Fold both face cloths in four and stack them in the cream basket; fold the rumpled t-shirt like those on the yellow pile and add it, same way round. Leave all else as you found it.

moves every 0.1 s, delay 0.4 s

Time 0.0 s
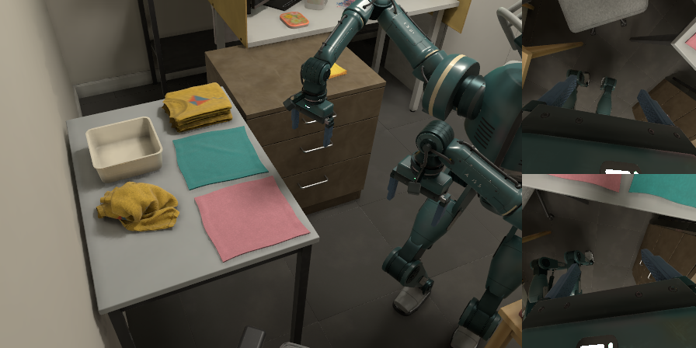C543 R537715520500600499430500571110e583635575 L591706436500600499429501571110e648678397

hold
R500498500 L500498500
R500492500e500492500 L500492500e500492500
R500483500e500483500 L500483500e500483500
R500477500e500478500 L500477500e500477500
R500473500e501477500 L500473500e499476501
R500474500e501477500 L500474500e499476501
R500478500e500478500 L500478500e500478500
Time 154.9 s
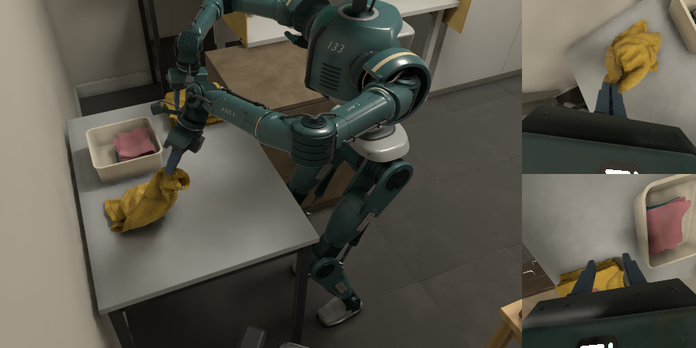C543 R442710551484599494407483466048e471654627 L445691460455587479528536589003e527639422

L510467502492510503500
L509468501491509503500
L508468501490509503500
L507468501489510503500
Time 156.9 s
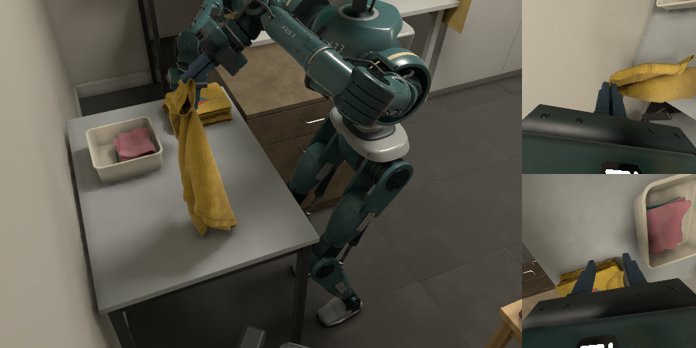C543 R442710551484599494407483466048e471654627 L460632462424558469554582521003e545613419

hold
hold
hold
hold
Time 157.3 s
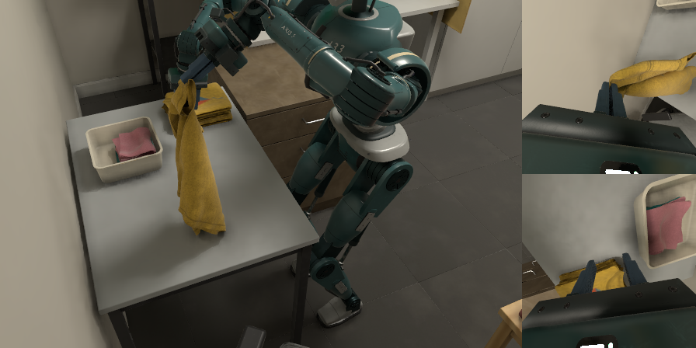C543 R442710551484599494407483466048e471654627 L460632461424558469554582521003e545613419

hold
hold
hold
hold
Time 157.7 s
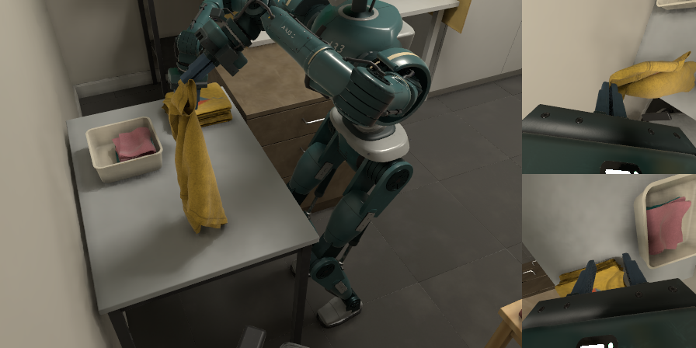C543 R442710551484599494407483466048e471654627 L460632461424558469554582521003e545613419

hold
hold
hold
hold
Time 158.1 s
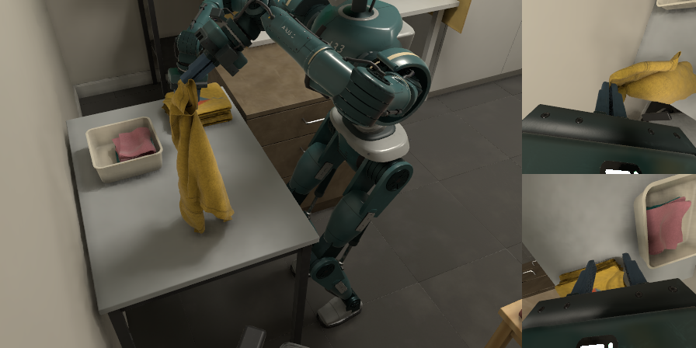C543 R442710551484599494407483466048e471654627 L460632461424558469554582521003e545613419

hold
hold
hold
hold
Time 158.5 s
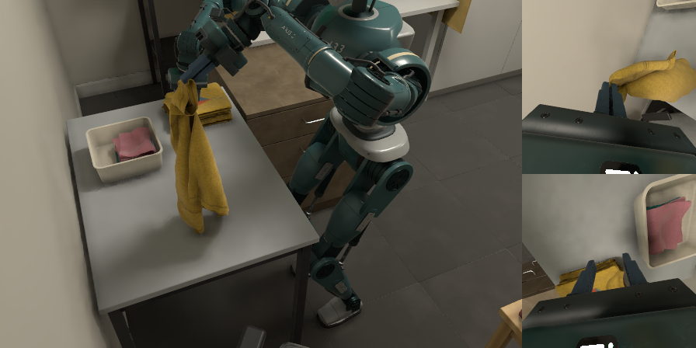C543 R442710551484599494407483466048e471654627 L460632461424558469554582521003e545613419

hold
hold
hold
hold
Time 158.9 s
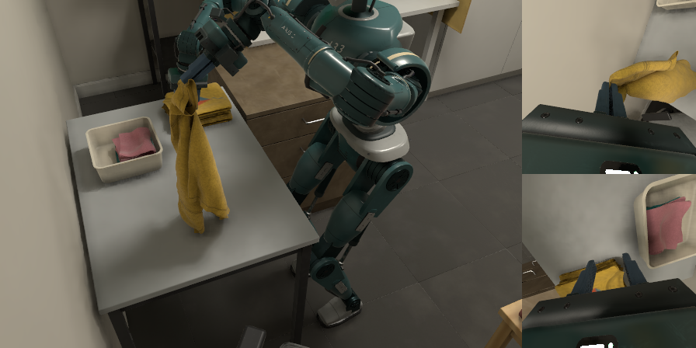C543 R442710551484599494407483466048e471654627 L460632461424558469554582521003e545613419

hold
hold
hold
hold
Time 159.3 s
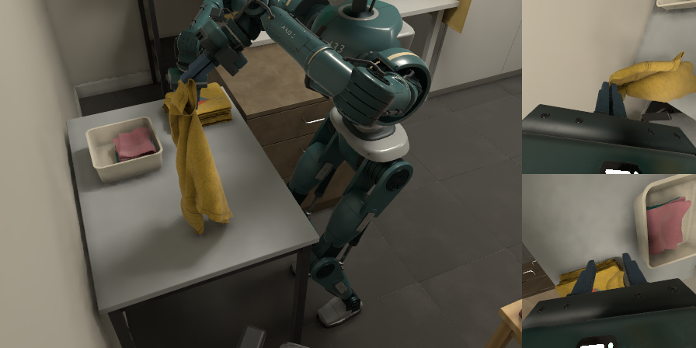C543 R442710551484599494407483466048e471654627 L460632461424558469554582521003e545613419

hold
hold
hold
hold
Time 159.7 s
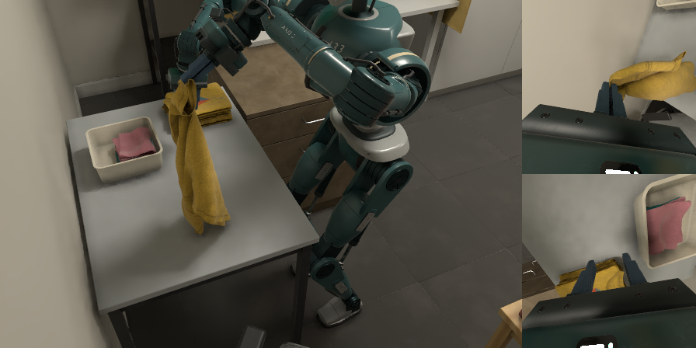C543 R442710551484599494407483466048e471654627 L460632461424558469554582521003e545613419

hold
hold
hold
hold
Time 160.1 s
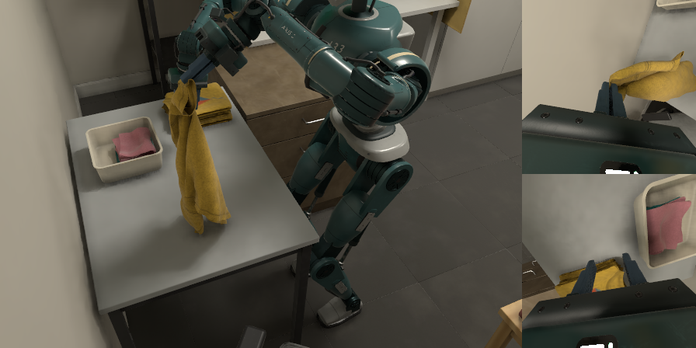C543 R442710551484599494407483466048e471654627 L460632461424558469554582521003e545613419

hold
hold
hold
R501499495497500498500 L500497500500500501500e503496501
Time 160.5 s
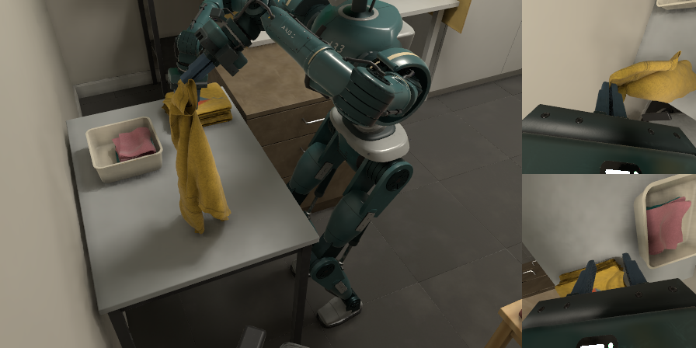C543 R442710551484599494407483466048e471654627 L460632461424558469554582521003e545613419

R501498489494499497503 L500493501
R501497483492499495500 L501490501499500502500
R501497479490499494500 L501489501499500502500
R502497476489499493500 L500488501499500502500
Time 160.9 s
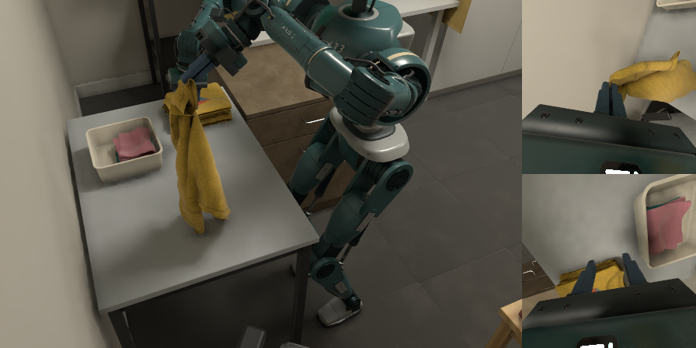C543 R442710550485599492407483467048e471654627 L460632461424557469553582521003e545613419

R502497476489498493500 L500488501499500502500
R502497477489498494500 L500488501499500503500
R501496477488499494503 L501488501
R502496477489499493500 L501488501499500502500
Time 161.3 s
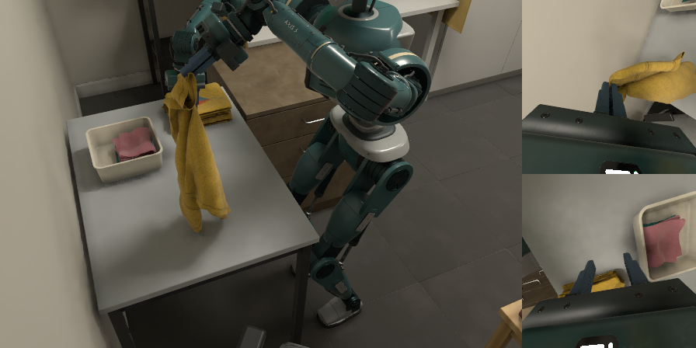C543 R442709543492598480407486467051e470655625 L460628462423555468551583520003e546611420

R502496477489498493500 L500488501499500503500
R501497477489498493500 L500488501499500503500
R501497477489499494505 L500488501499500502500
R502497477489499494500 L500488501499500502500
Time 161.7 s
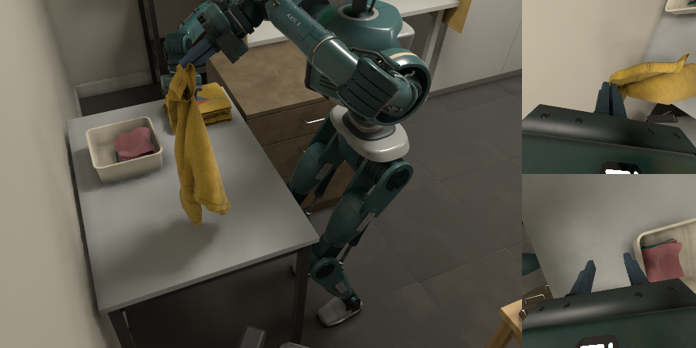C543 R443707533502593464406489467051e469658623 L460623462421553468549585520003e546610421

R502496477489499494500 L500488501499500503500
R501496477489499493500e497506491 L501487501
R502497476488498493500 L501487502499500502500
R502497477488498494500 L500488502499500503500
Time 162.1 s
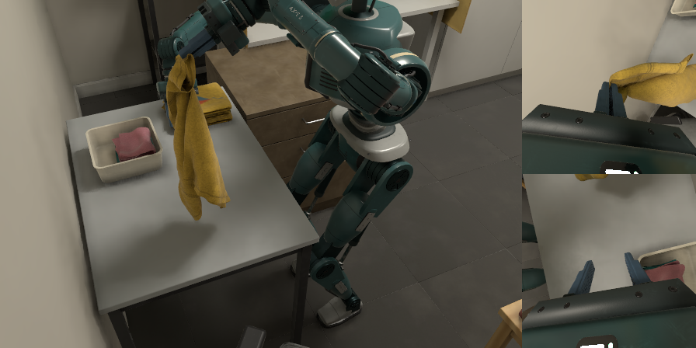C543 R443706521513584448406493466056e468662618 L460617463419549467545587518003e547608422

R502497477489499494503 L500488501499500503500
R501496477489499493500 L500488500499500502500
R502496478489499493500 L500489501499500502500e504494503
R501497482491499495500 L500491501499500502500
